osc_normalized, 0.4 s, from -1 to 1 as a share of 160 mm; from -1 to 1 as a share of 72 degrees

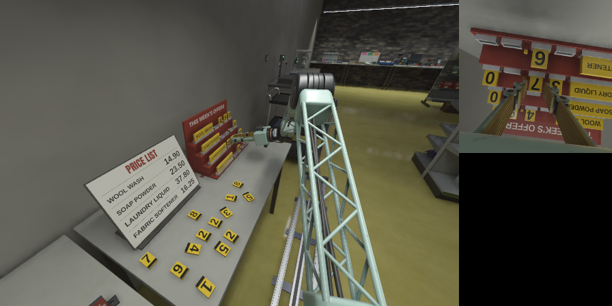R 1065 -300 122, 73 61 -31, -64 77 0, 48. Base. Head -23 32. Camera 63 175 689, 78 -33 -53, -39 -92 0

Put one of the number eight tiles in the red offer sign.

[-0.186, -0.045, 0.071, -0.039, 0.047, -0.002, 0.46, 0.000, 0.000, 0.000, 0.000, 0.000]
